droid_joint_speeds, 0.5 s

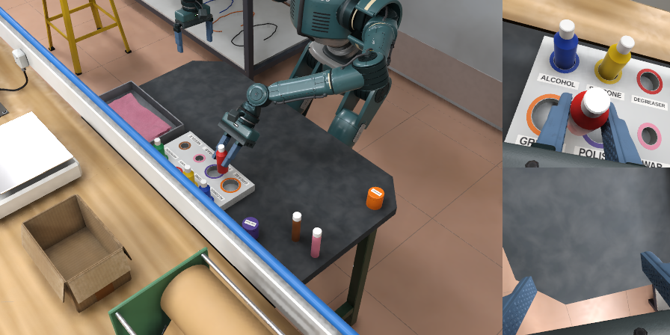R joints 115 60 -105 117 -77 84 -35, 411 -235 165, 8 9 -99, 100 0 8, 110. L joints 101 38 -115 90 -124 49 72, 652 203 100, 69 0 -72, 1 -100 1, 31. Torso joints 322. Base. Camera 1327 1141 1212, -45 -54 -71, -76 65 -1

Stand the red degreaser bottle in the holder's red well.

[0.00, 0.00, 0.00, 0.00, 0.00, 0.00, 0.00, 0.00, -0.07, -0.38, 0.05, -0.36, 0.12, -0.06, -0.11, 0.74, -0.001, 0.000, 0.000, 0.000]
